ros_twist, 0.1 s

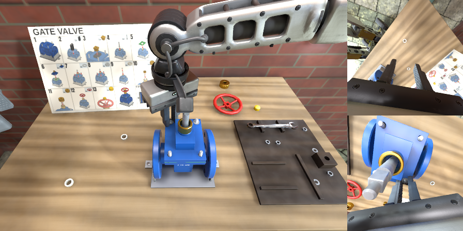R 388 8 154, 1 1 -100, -51 86 1, 14. L 301 284 274, 0 0 -100, 87 50 0, 43. Base. Head 0 49. Camera 118 0 476, 66 0 -75, 0 -100 0

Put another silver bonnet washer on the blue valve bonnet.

right_twist: {linear: {x: 0.000, y: 0.000, z: 0.000}, angular: {x: 0.00, y: 0.00, z: 0.00}}
right_gripper: {position: 0.029}
left_twist: {linear: {x: 0.000, y: 0.000, z: 0.000}, angular: {x: 0.00, y: 0.00, z: 0.00}}
left_gripper: {position: 0.043}
cmd_vel: {linear: {x: 0.000, y: 0.000}, angular: {z: 0.00}}
head: {pan: 0.00, tilt: 0.00}
